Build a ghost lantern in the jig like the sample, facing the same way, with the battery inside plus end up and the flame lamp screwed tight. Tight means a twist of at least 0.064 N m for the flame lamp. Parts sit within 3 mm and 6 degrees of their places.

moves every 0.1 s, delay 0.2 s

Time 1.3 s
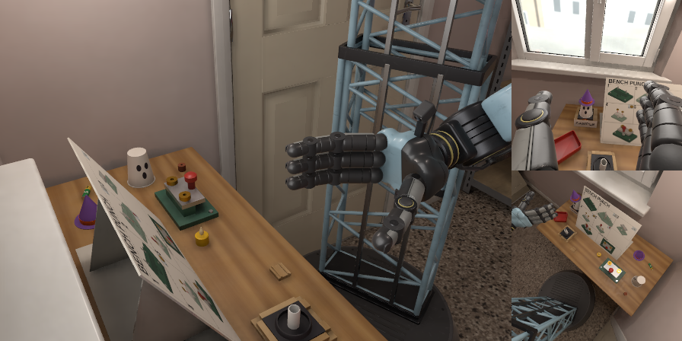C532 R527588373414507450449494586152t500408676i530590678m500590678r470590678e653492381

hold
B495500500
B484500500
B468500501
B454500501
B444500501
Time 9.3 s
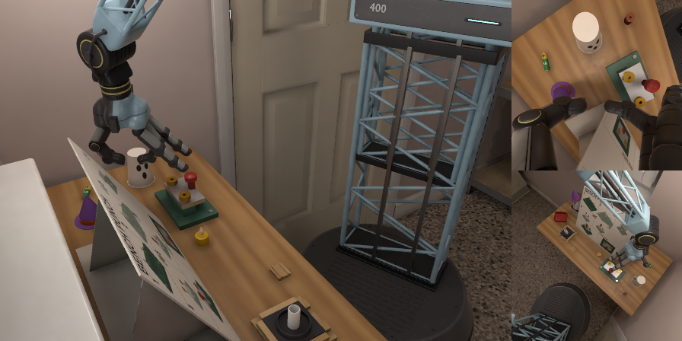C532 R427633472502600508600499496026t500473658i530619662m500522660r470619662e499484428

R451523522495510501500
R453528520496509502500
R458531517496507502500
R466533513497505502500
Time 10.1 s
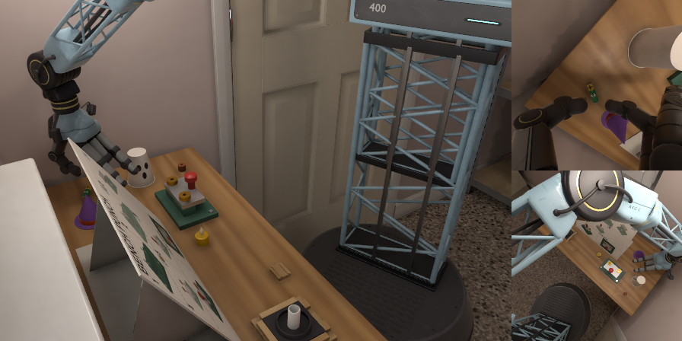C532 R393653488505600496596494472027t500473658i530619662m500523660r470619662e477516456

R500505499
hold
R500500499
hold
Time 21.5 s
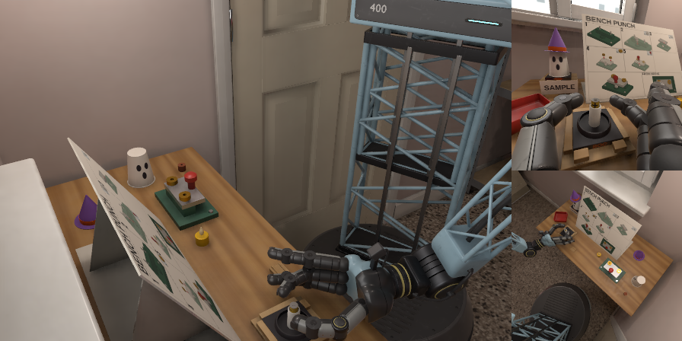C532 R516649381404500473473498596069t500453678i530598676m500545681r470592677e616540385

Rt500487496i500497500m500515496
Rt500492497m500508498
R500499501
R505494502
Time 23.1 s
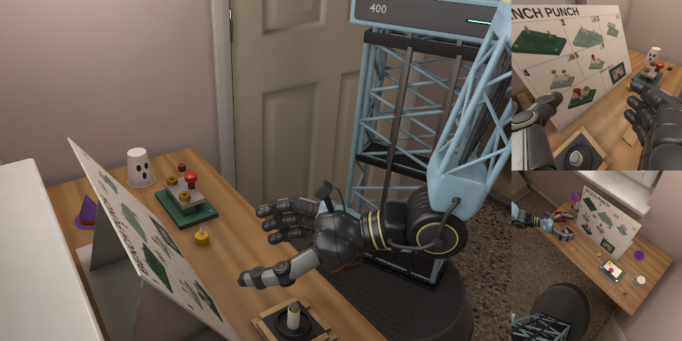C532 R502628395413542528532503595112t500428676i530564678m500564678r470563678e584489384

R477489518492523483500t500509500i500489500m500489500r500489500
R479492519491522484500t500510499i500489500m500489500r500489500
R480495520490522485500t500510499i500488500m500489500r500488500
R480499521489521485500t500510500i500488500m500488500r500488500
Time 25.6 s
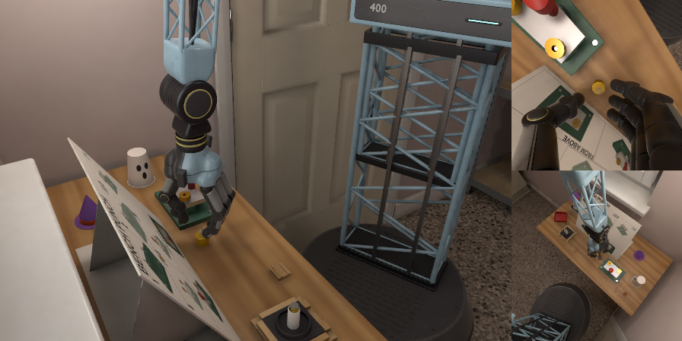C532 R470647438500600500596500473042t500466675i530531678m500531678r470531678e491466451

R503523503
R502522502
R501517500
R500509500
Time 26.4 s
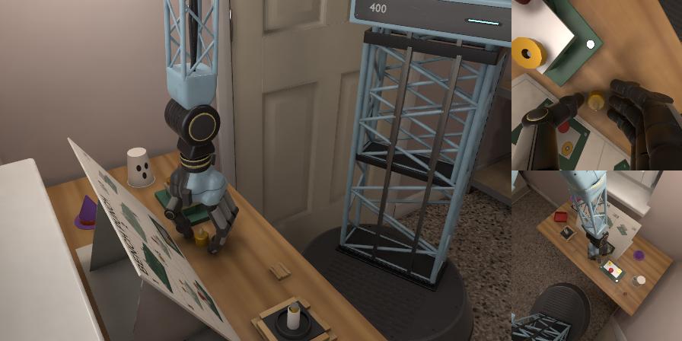C532 R471659439501600500596499473042t500466675i530531678m500531678r470531678e487477450

Rt500509500i500491500m500490500r500491500
Rt500501500i500500501m500499500r500500501
Rt500501500i500499500m500499500r500499500
Rt500502500i500499500m500499500r500499500
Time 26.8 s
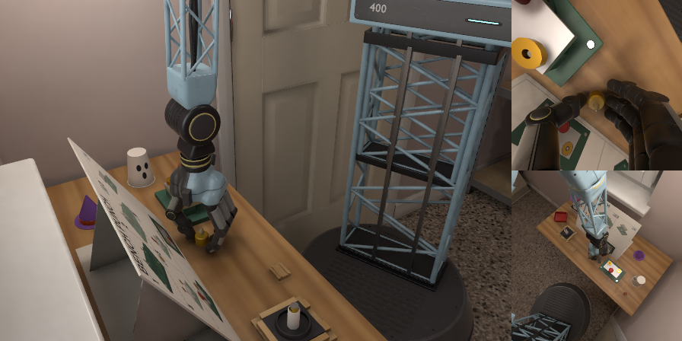C532 R471659439501600500596499473029t500472675i530525678m500525678r470525678e487477450

hold
Rt500502500
hold
Rr500499500
hold
R500499500
R500491500m500498500
R501481498499499500500
R505470493499496500500t500502500i500499500m500498499
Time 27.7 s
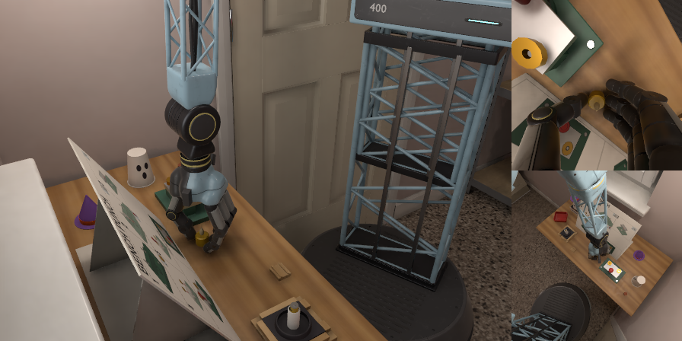C532 R471659439501600500596499473029t500473676i530524678m500525678r470524678e487477450

R512465486500492500500
R519464475501486500500
R526467467501482500500
R529471462500481500500m500497500
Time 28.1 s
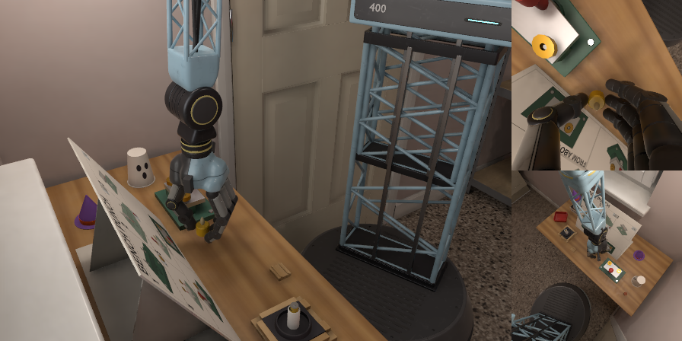C532 R473649437501600499598499478028t500473676i530523678m500525678r470523678e491467450

R531476460500480499500
R532480459500480499500e530483476
R532484458500480500500e531487474
R533487456500481500500
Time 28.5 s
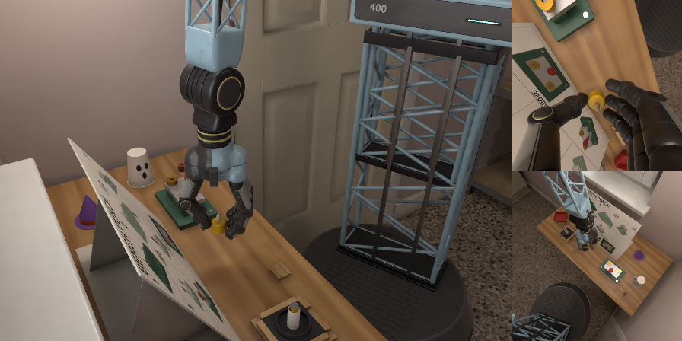C532 R484637423501600499600499504028t500473676i530523678m500525679r470523678e503456442

R533490457500480500500
R533493456500480500500
R534496456500480500500
R535502456500481500500
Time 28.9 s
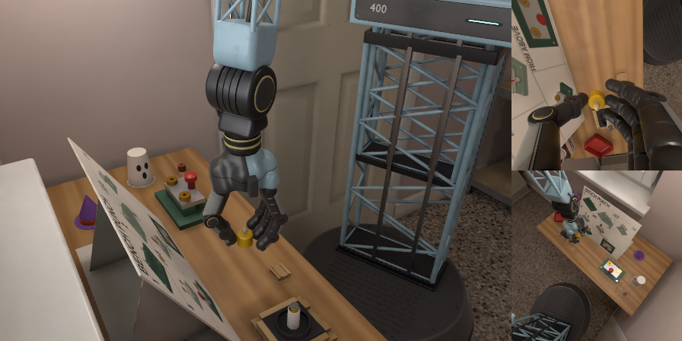C532 R497631406501600500595499532028t500473676i530523678m500525679r470523678e514452432

R532507458500482500500
R528515465500484500500
R521520473500488500500
R513521485e509520481
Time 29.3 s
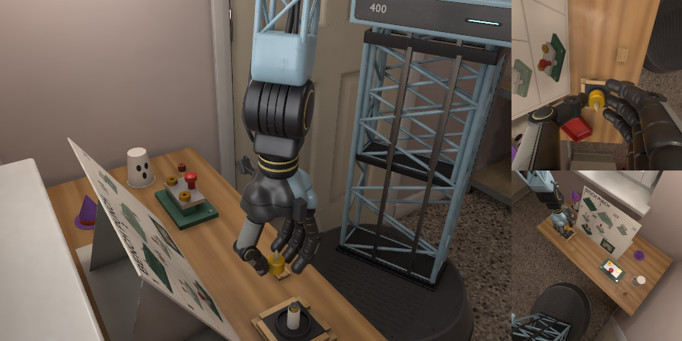C532 R510632388501600500583499556028t500473676i530523678m500525679r470523678e524453422

R505517492499498500500
R501510498
R500504500
R500501500
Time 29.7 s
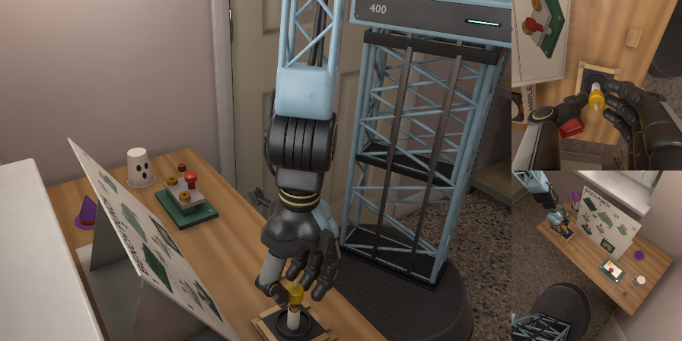C532 R516639381501600500576499565028t500473676i530523678m500525679r470523678e527461414

hold
hold
R500500500500499500500
hold
hold
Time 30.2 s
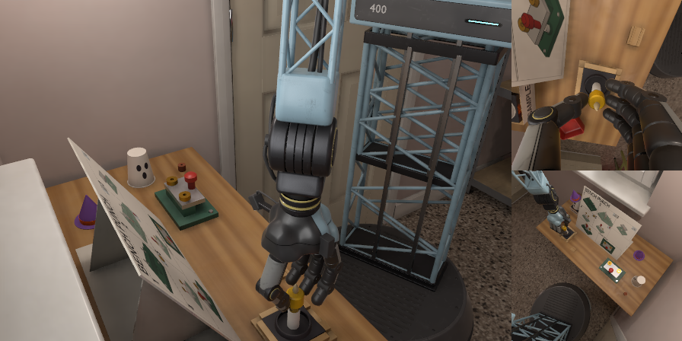C532 R516641380501600500576500565028t500473676i530523678m500525679r470523678e527462414

R500501500
R499503500
R499504500501500499500
R499505500
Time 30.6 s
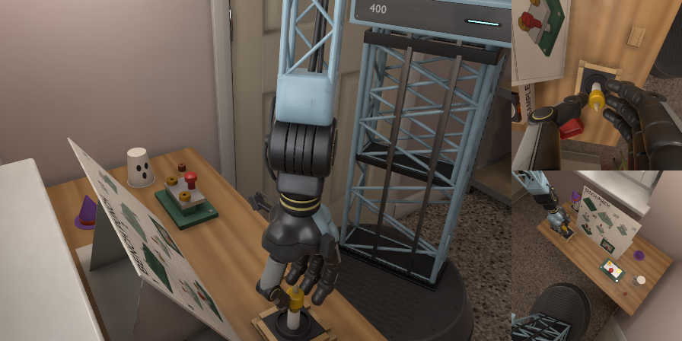C532 R516641380501600500576500565028t500473676i530523678m500525679r470523678e527462414

R500505500
R500505500
R500505500
R500505501
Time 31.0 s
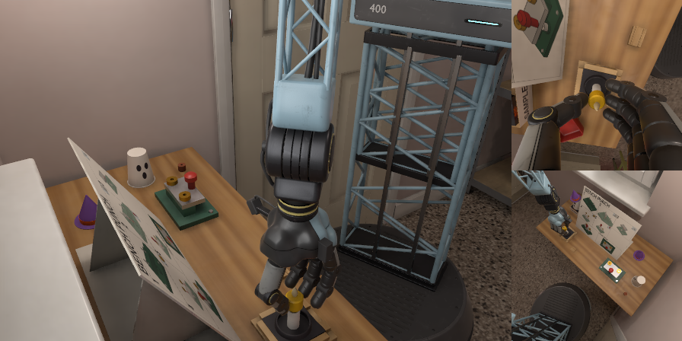C532 R516643380502600501576498565028t500473676i530523678m500525679r470523678e526464413

R500506501
R500505500
R500504500
hold
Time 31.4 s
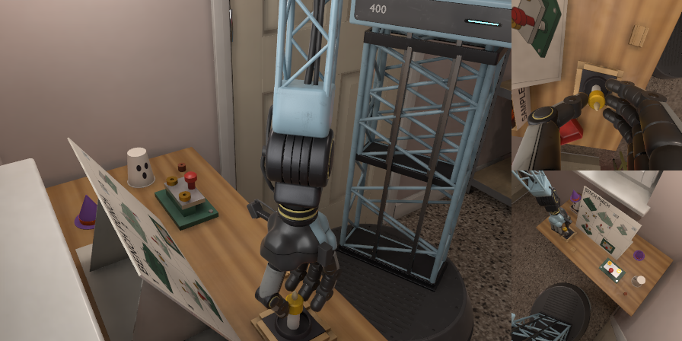C532 R516645380502600501576498565028t500473676i530523678m500524679r470523678e525466413

R500499500
R500499500
hold
hold
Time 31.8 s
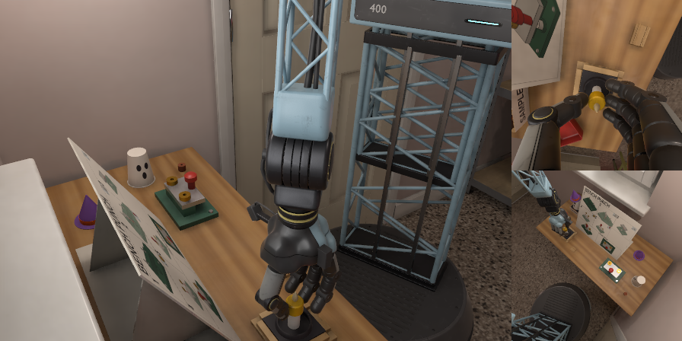C532 R516646380502600501576498565028t500473676i530523678m500524679r470523678e525467412

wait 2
R500500500500513500500t500503499i500499500m500497499r500498500
R500500500500527500500t500506498i500497499m500495498r500497499
R501500500500543500500
R501499500500552500500
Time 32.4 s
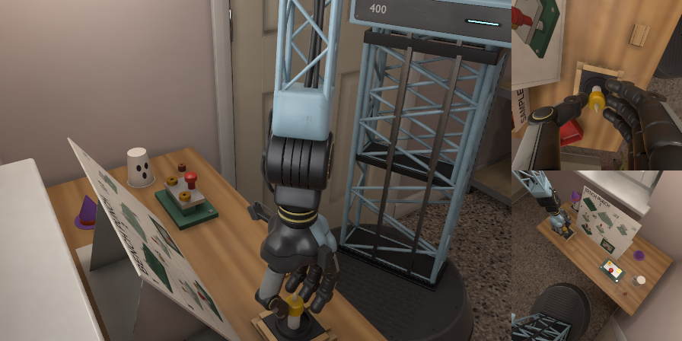C532 R516646381502600501579498561028t500473676i530523678m500524679r470523678e526466412

R501499499500558501500
R501499499501559501500
R501500499501559500500e522501487
R500500499500559500500
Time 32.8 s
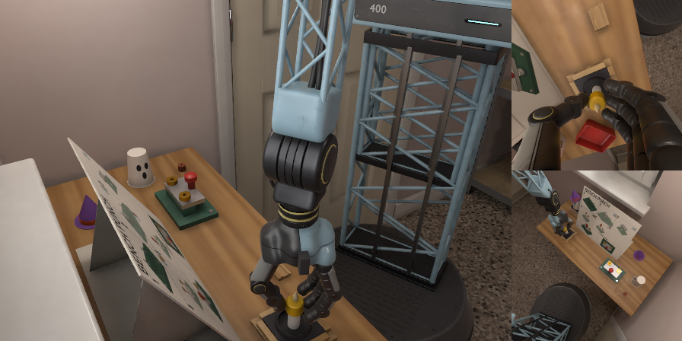C532 R516646380502600500600498498026t500475675i530520677m500525678r470521677e531466409

R500500498500559501500
R500500498500559501500
R500500498500559501500
R499500499500559501500
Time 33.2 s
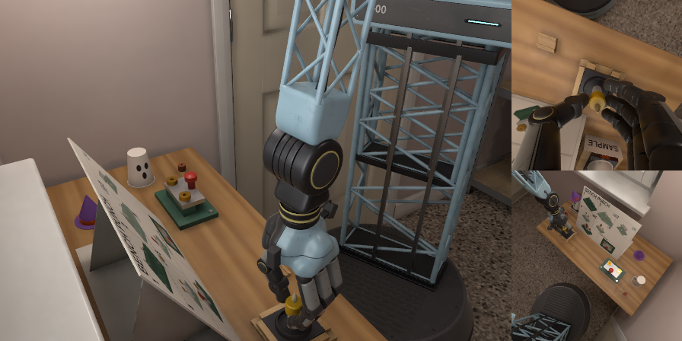C532 R517646380502600500566499425026t500475675i530520677m500525678r470521677e539467404

R499500498500558500500e527506486
R499501498500558500500
R499501499500558501500
R499500499500557501500
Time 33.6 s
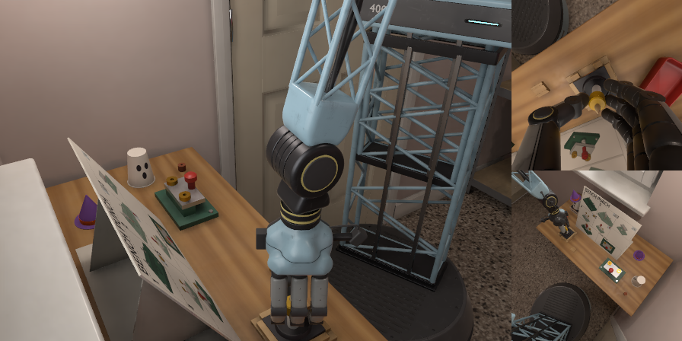C532 R517646379502600501489501401026t500475675i530520677m500525678r470521677e548468399

R498500500500554501500
R497500500500552501500e527510489
R498501501500551501500
R498501500500550501500e524512490
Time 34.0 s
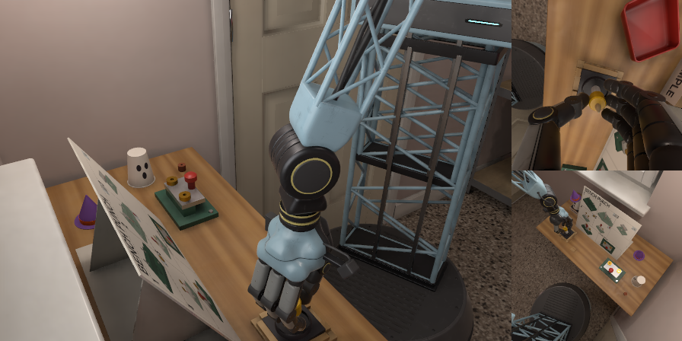C532 R516646379502600501421502439026t500475675i530520677m500525678r470521677e560471393

R498500501499549501500e523513491
R498500501499548501500
R499500502500548501500
R499501502500547501500e518511494
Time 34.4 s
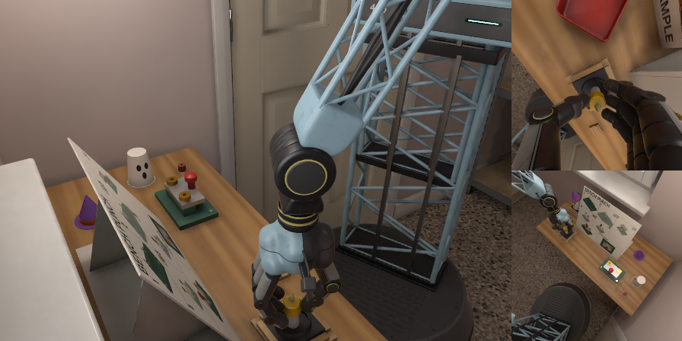C532 R516646379502600501400502505026t500475675i530520677m500524678r470521677e570476389

R499501501500546501500e522514493
R499500501500545501500e520513494
R499500501500545500500m500494499e517512495
R500500502500545500500t500504499
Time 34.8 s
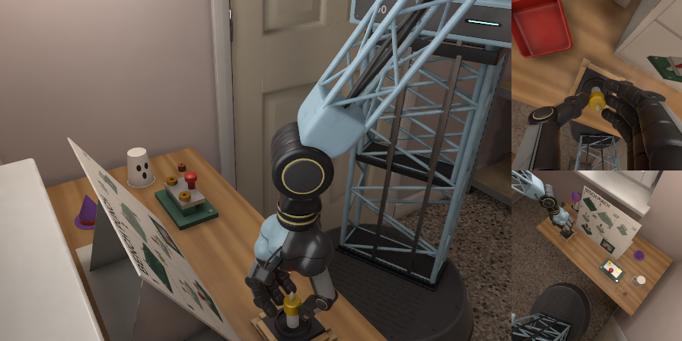C532 R516646379502600501424501565026t500475675i530520677m500524678r470521677e577481387

R500500501500546501500
R501500501500546501500e512508497
R501500501499546501500
R500500501499545501500e509507498
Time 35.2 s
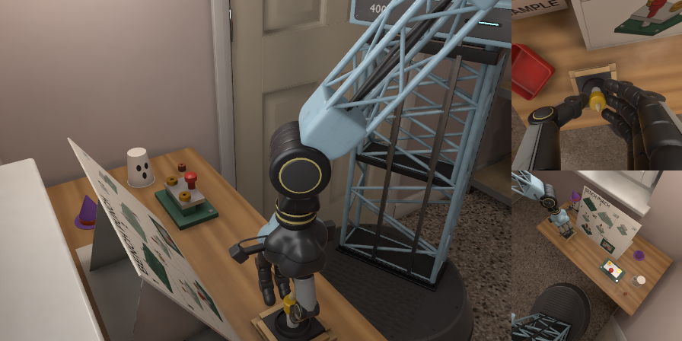C532 R515646380502600501478499597026t500475675i530520677m500525679r470521677e583485385

R500500500499544501500
R501500500500543500500e509508498
R501499501500544500500
R501500501500544500500m500494498
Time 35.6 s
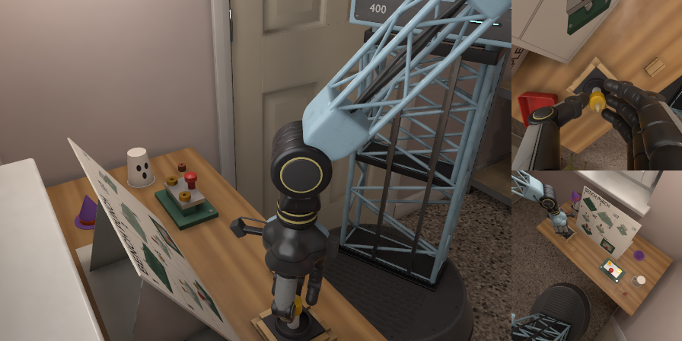C532 R515647380501600501540499592026t500475675i530520677m500525679r470521677e587487384

R501500500500540500500e506504499
R501500500500533500500
R501500500500523500500t500502500m500497499
R500499500500512501500t500499500m500500501
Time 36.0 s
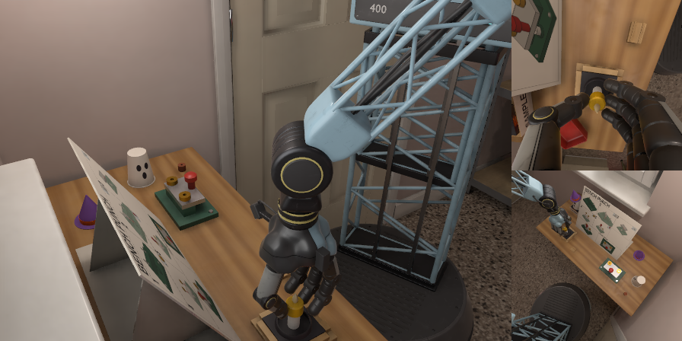C532 R516647380502600501584498554026t500475675i530520677m500524679r470521677e589489384

Ri500501500m500501500r500501500
R500500500500499500500t500499500
Rt500499500i500502500m500501499r500502500
Rt500498500i500502500r500502500
